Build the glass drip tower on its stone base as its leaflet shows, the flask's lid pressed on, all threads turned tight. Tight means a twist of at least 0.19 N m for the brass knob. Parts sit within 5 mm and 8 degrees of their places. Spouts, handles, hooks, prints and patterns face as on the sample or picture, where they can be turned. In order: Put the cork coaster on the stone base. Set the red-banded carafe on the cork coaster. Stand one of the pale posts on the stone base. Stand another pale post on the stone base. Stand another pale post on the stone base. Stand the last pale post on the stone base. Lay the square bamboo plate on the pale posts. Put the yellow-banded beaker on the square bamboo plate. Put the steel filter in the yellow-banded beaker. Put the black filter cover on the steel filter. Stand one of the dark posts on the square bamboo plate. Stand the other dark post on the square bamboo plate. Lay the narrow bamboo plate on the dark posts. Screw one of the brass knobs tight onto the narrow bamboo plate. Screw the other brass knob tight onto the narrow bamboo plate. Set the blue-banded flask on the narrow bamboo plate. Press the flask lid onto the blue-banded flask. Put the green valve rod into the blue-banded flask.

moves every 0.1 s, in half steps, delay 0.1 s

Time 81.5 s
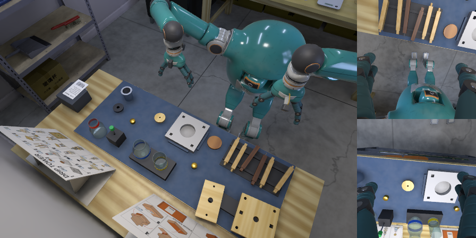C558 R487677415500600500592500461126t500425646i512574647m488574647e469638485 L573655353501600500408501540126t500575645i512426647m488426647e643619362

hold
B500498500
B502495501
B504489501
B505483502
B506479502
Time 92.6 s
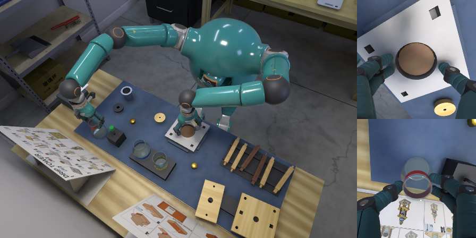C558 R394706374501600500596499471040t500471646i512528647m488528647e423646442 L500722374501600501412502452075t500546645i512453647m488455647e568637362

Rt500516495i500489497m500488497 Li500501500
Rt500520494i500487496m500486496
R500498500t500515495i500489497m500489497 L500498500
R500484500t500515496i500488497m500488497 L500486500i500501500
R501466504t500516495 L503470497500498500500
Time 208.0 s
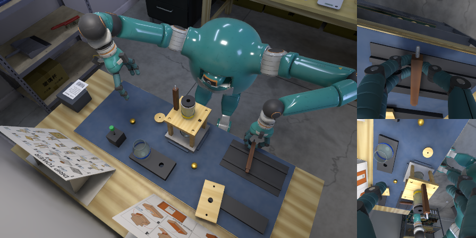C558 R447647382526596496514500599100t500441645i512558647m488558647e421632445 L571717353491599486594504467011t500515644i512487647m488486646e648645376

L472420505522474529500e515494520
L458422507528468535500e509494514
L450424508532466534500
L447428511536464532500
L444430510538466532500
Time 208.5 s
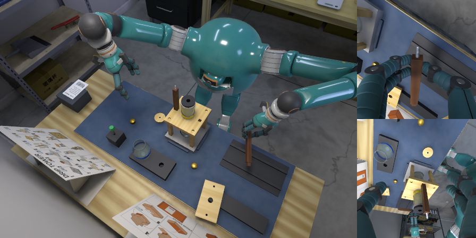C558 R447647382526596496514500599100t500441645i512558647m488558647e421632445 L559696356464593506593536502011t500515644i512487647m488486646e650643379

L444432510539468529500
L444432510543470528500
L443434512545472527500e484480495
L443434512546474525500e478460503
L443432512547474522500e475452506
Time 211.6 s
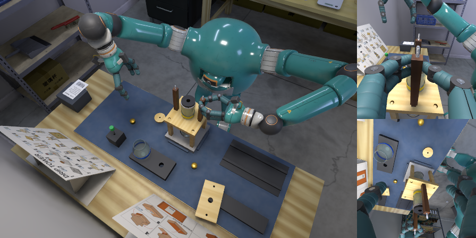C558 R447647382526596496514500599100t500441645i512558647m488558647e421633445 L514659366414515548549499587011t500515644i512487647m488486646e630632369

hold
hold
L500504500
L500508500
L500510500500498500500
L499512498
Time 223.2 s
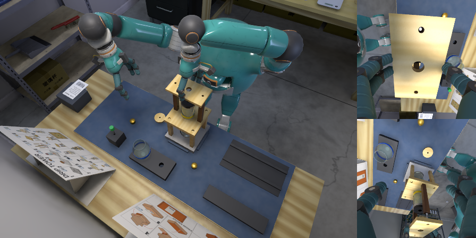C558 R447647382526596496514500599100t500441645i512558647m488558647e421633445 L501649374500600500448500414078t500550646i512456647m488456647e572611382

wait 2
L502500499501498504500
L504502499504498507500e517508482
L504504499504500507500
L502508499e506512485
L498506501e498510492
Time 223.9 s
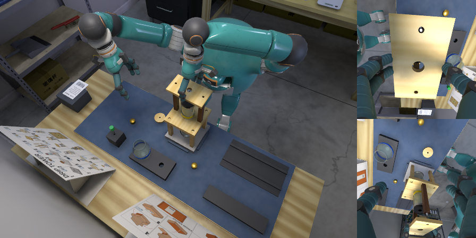C558 R447648382526596496514500599100t500441645i512558647m488558647e421633445 L501650374496600502449500414078t500550646i512456647m488456647e575612379

L494504502499500498500e493504498
L495502504496500495500
L499506503495500491500
hold
hold
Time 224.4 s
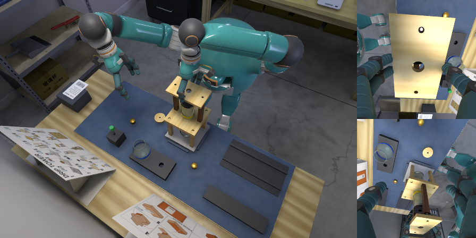C558 R447647382526596496514500599100t500441645i512558647m488558647e421632445 L500651375500600500449500414078t500550646i512456647m488456647e572613379

L500500500
hold
L500502500
L500508500
L500514500
L502514499
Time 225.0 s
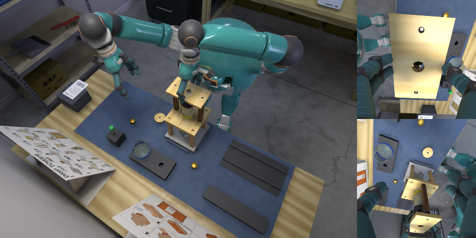C558 R447647382526596496514500599100t500441645i512558647m488558647e421632445 L500653375500600500449500414078t500550646i512456647m488456647e572613379

L502512499
hold
hold
L497502499t500482499i500514499m500513499
Lt500494500i500505500m500505500
Lt500501500i500499500m500499500
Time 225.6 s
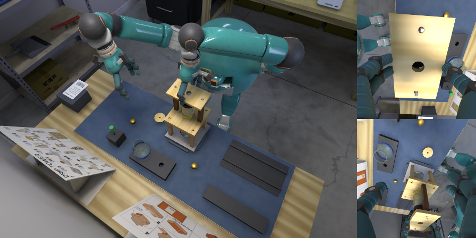C558 R447647382526596496514500599100t500441645i512558647m488558647e421632445 L500655374500600500449500414078t500550646i512456647m488456647e573614378

R504500501499502498500t500504500i500496500m500496500 L499500498t500502500i500498500m500498500
R524500503497508490500t500507501 L499486498t500503500i500497500m500497500
R544504505494514481500t500503500i500497500m500497500 L502468493t500504500i500496500m500496500
R554522505491518478500t500506501i500497501m500497501 L512454473t500505500i500492500m500492500
R559540506492520475500t500511500i500492501m500492501 L525454448t500502500
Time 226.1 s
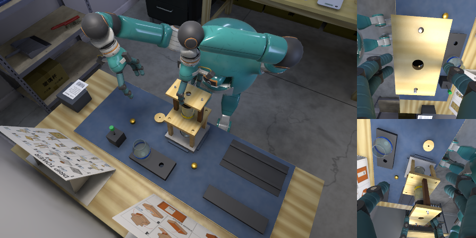C558 R454648383534593491521502598092t500446646i512555647m488555647e418635450 L501650373500600500449500414086t500555645i512452647m488452647e572613379

R561550507493520473500t500499500i500498500m500498500 L536468423
R561554505493520471500t500503500i500495500m500495500 L543486406t500490500i500505500m500505500
R559556506494520470500t500493499i500504499m500504499e479526551 L543502400498502501500t500484500i500512500m500512500
R557556507494518470500 L537516402t500486500
R559556506494518470500 L530538410t500493500i500512500m500512500
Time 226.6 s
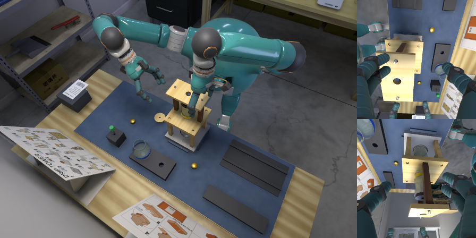C558 R471662384553581477540500592086t500448646i512551647m488551647e411643462 L511645349500600500448500414076t500546646i512453647m488453647e575617374

R558556502496518470500t500498500 L519562424t500498500i500512500m500512500
R556558498497516472500 L508586447t500498500i500512500m500512500e521530468
R554558493498512475500 L498600467t500496500i500511500m500512500
R550552486497506484500 L492604482t500489500i500505500m500505500
R542544480498502494500 L488606489t500488500i500505500m500505500
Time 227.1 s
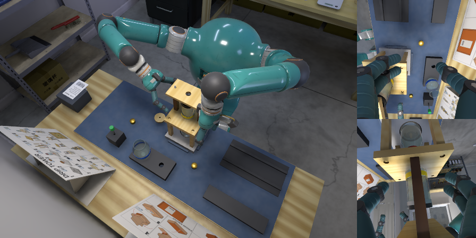C558 R487677383568565466552491585092t500445645i512554646m488554646e409648465 L514666334500600500448500415053t500540646i512469647m488470647e580627365

R525526486 L487606494t500497499i500503499m500503499
L486606496t500493498i500509498m500509498
R498500501 L485604499t500497500i500502500m500502500
L485606501t500490498i500505499m500505499e494536483
L485606499500502500500t500499501i500497501m500497501
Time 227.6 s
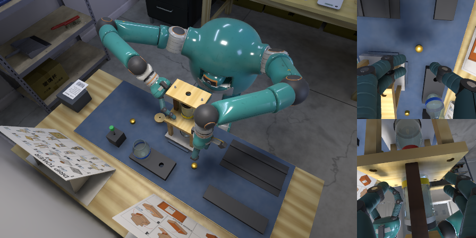C558 R491682380568564465552491585092t500445646i512554646m488554646e409649462 L510696333500600500448500414036t500529645i512476646m488476646e580638358

L487604498
L487592498
L489576497
L494542500i500499500m500499500
L500512500
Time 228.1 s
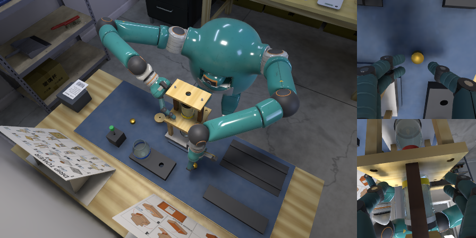C558 R491682380568564465552491585092t500445646i512554646m488554646e409649462 L507721333500600500447500415037t500528645i512474647m488474647e577648355

hold
L500500500
L498502501
L497516499
L497528499
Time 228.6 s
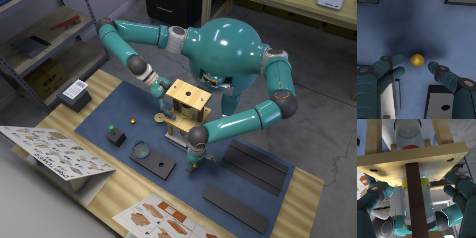C558 R491682380568564465552491585092t500445646i512554646m488554646e409649462 L507722333500600500447500415038t500528645i512473647m488473647e577649355

L499530498
L500522500
L500512500
hold
hold
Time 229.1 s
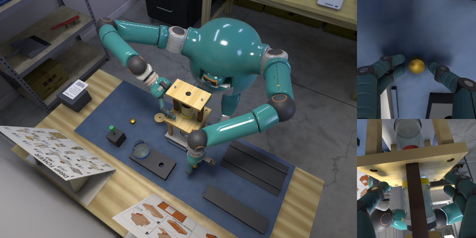C558 R491682380568564465552491585092t500445646i512554646m488554646e409649462 L507727332500600500447500415038t500528645i512473647m488473647e576651354

L500500500503498501500t500496500i500504500m500504500
Lt500495500i500505500m500505500
L500500500500500500500t500495500i500505500m500505500
Lt500495500i500505500m500505500
Lt500495500i500505500m500505500
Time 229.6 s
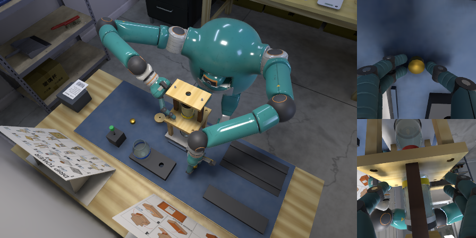C558 R491682380568564465552491585092t500445646i512554646m488554646e409649462 L507727332500600500448500415028t500523645i512478647m488478647e576651354

Lt500495500i500505500m500505500
Lt500495500i500505500m500505500
Lt500500499i500502500m500502500
Lt500494498i500504499m500504499
Lt500488495i500508497m500508497
L500498500t500484494i500511496m500511496
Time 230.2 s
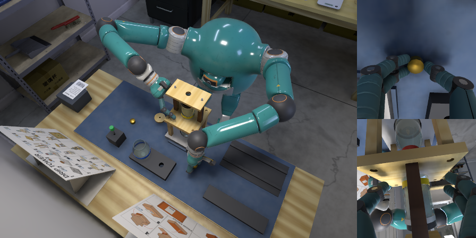C558 R491682380568564465552491585092t500445646i512554646m488554646e409649462 L507727333500600500448500415021t500519645i512482647m488482647e576651354

L499484498
L498466494i500512496m500512496
L498440492
L497418490
L496404489e490460516
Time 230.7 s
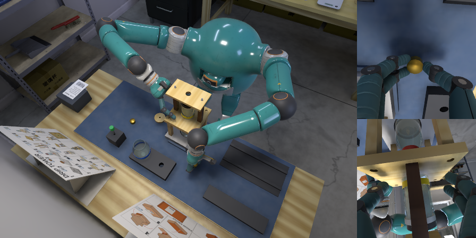C558 R491682380568564465552491585092t500445646i512554646m488554646e409649462 L506718331500600500448500415018t500518645i512482647m488482647e576647356

L496398487e485458520
L494398489e480460521
L493398492
L491396497
L488396502
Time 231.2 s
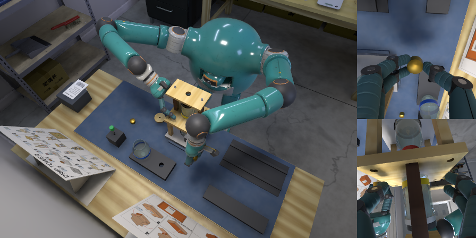C558 R491682380568564465552491585092t500445646i512554646m488554646e409649462 L505689328500600500448500415018t500518645i512482647m488482647e571636362

L485398511
L482402523
L476408535
L472414549
L467426561
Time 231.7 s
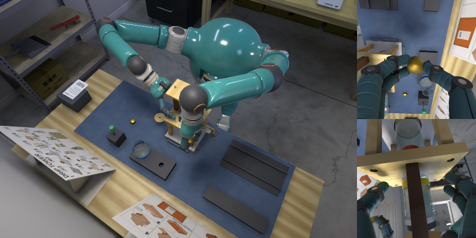C558 R491682380568564465552491585092t500445646i512554646m488554646e409649462 L499662334500600500448500415018t500518645i512483647m488482647e557628373

L464434571
L462446578
L462454584
L462464590
L461476593
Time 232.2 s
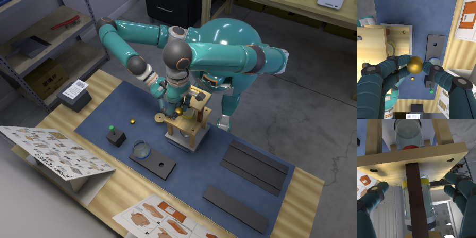C558 R491682380568564465552491585092t500445646i512554646m488554646e409649462 L489646355500600500448500415018t500518645i512483647m488482647e547622387

L470488596e503470528
L479498597e521466518
L494506586502500499500e533470504
L506514570
L508510537
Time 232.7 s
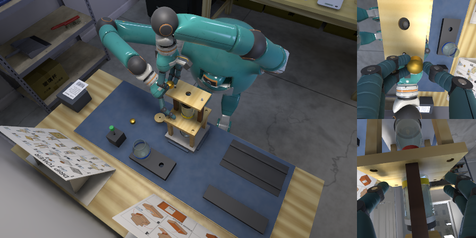C558 R491682381568564465552491585092t500445646i512554646m488554646e409649462 L484645380500600500448500415018t500518645i512483647m488482647e552614391

L504504511
hold
hold
hold
hold
R499510498 L504504494502500499500
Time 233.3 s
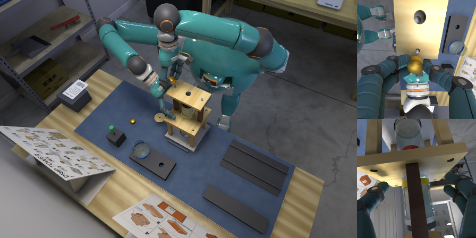C558 R491682380568564465552491585092t500445646i512554646m488554646e409649462 L484646383500600501448501415018t500518645i512483647m488482647e554614390

R499522496 L509506489
R499526498 L512506486504500499500
R500524500 L513506487
R501520502 L508506493502500499500
L503506495
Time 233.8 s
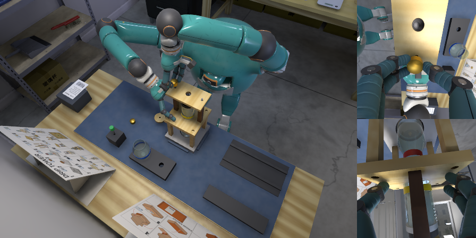C558 R491685380568563464552492585091t500445645i512554646m488554646e409650462 L487647381501600503448503415018t500518645i512483647m488482647e556615387

Ri500500501
hold
Rt500499500
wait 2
Ri500499501 L498502501
Rt500498500 L498504501
L499508498
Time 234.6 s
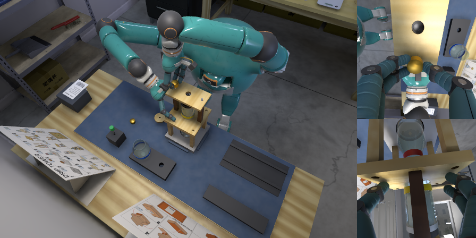C558 R491685380568563464552492585091t500445645i512554646m488554646e409650462 L487648381501600503448503415018t500518645i512483647m488482647e556615387

L501510497
L499512498
R501520502 L499510498
Rt500498501 L499508498
hold
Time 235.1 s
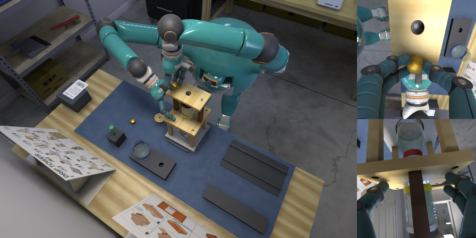C558 R491685380569563464552492585092t500445645i512554647m488554646e409650462 L487651381501600503448503415018t500518645i512483647m488482647e557615385

R499500498500500500500 L499500498
hold
Rt500499500
R500502500t500501499
Ri500500499
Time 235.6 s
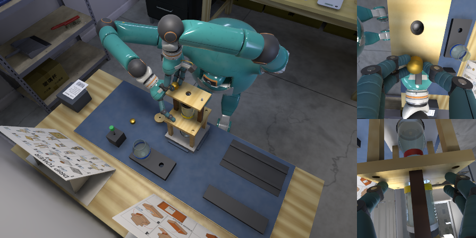C558 R491685380569563464552492585093t500443646i512554647m488554646e409650462 L487651381501600503448503415018t500518645i512483647m488482647e557615385

hold
R500506500t500501500 L498500501498526501500t500484494i500515494m500515494
R500512500 L498502501498574501500t500483494
R501516502 L498502501500608500500t500483493
L498502501499616498500
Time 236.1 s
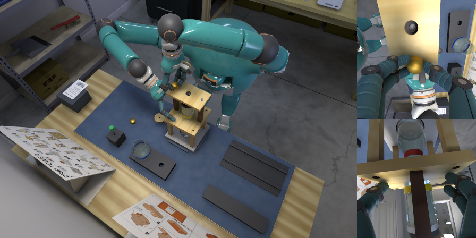C558 R491685379569563463552492585092t500445645i512554646m488554646e409650462 L487651381501600502421502439018t500518645i512483646m488483646e556617384

L499502503497618499500
R501516502 L499502503499618498500
Ri500499501 L500502500499618498500e496510493
L500502500500618500500
L501502502500616500500
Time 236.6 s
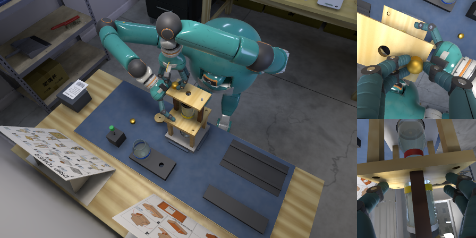C558 R491685379569562463552492585092t500445645i512555646m488554646e409650463 L487651381503600499411503545018t500518645i512483646m488483646e554621381

L502502499497618499500
Ri500499501 L502502499497618499500
Rt500501501 L502502499499618498500
Ri500499502 L502502499499618498500e505508490
L501502497500616500500e513496494
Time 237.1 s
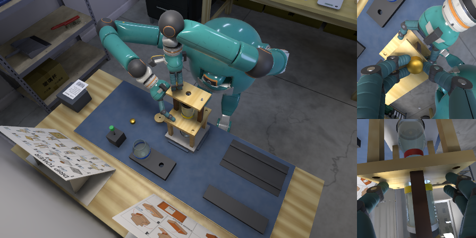C558 R491685379569562463552492585092t500445645i512555646m488554646e409650463 L488651382500600496501504600018t500517645i512483646m488483646e555624378

Ri500498501 L501502497500618500500
L501502497497618499500
L501502496497618499500
L501502496500618500500
L501502496500602500500
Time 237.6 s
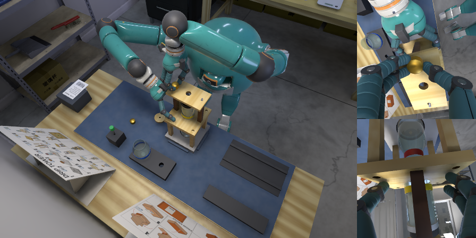C558 R491685380569562463552492585092t500445646i512554647m488554646e409650463 L488651381497600498590504543018t500517645i512483646m488483646e555628375

L499502496498572501500
L499502498497542499500
Rt500500499
hold
hold
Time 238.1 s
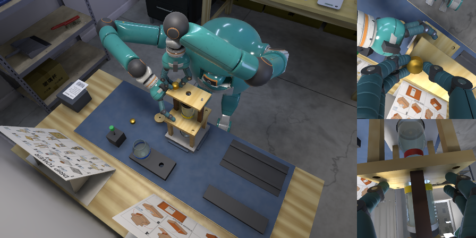C558 R491685380569562463552492585092t500445645i512554647m488554646e409650463 L488651381497600498600503497018t500517645i512483646m488483646e554629374

Lt500491497i500508497m500508497
Lt500501500i500501500m500501500
Lt500502500i500499500m500499500
Rt500500501i500498500 Lt500503500i500497500m500497500
Lt500503500i500496500m500496500
Lt500507500i500493500m500493500
Rt500501501i500498501 Li500493500m500493500
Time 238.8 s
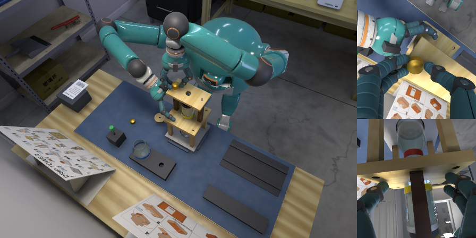C558 R491685380569562463552492585092t500444645i512554646m488554646e409650463 L488651381497600498600503498027t500522645i512478647m488478647e554629374

Li500496500m500495500
Li500498500m500498500
hold
L497500499502474499500e504490507
L498496501502428499500e509472516
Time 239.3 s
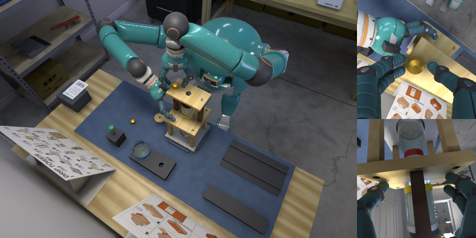C558 R491685380569562463552492585092t500445646i512554647m488554646e409650463 L488651381497600499600503505036t500527645i512474647m488474647e555628375

Ri500497501 L499494503502394499500e509466520
L498496501504384499500
L497500499504382499500
Rt500501500 L497500499504384499500
L497500499504384501500e506482513
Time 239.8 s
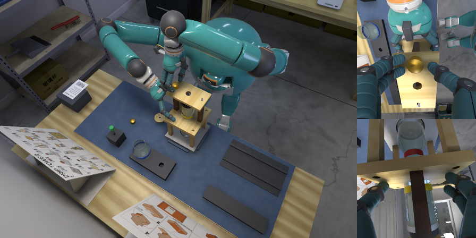C558 R491685380569562463552492585092t500445646i512554647m488554646e409650463 L488650382500600499544501590036t500527645i512474647m488474647e556622379

L497502499503384501500
Rt500500499 L497500499503384501500
L497500497502386499500
L497500497502388499500
Rt500501500 L497500499502386499500
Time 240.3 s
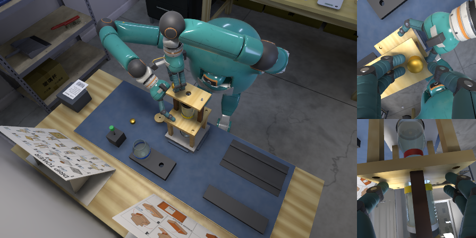C558 R491685380569562464552492585092t500445645i512554647m488554646e409651462 L487650382500600501441499581036t500527645i512474647m488474647e557618382

L499500496500384500500
L499500496500384500500
Rt500501501 L499500498502384499500
L499500496503384501500
L499502496500382500500e506480519
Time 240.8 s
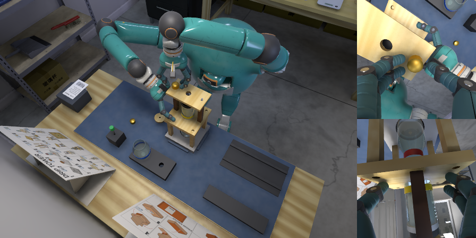C558 R491685380569562464552492585092t500445645i512554647m488554646e409651462 L487650381499600501401500483036t500527645i512474647m488474647e558615385

L501502497500382500500
L499500498502384499500
L501500496502384499500
L501500497502384499500
Ri500497500 L501502497502384499500e504492511
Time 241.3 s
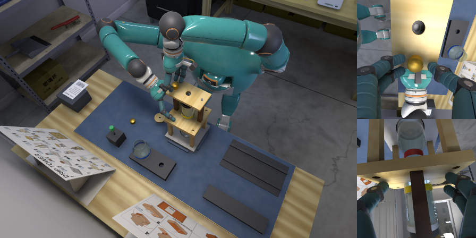C558 R491685380569562463552492585092t500445645i512554647m488554646e409650463 L488650381500600501471501404036t500527645i512474647m488474647e559610391

L501500497500384500500
L501500497500384500500
L500500500503382501500
L500502500503382501500
Ri500496501 L502502499502384499500
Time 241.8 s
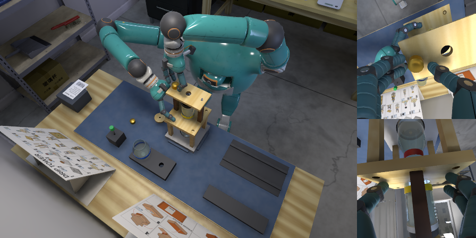C558 R491685380569562463552492585092t500445646i512554646m488554646e409651463 L488650381499600500573501432036t500527645i512474647m488474647e560609392

L500500500502384499500
L500500500502406499500
L500502500500452500500
L500502500500486500500
Rt500502500
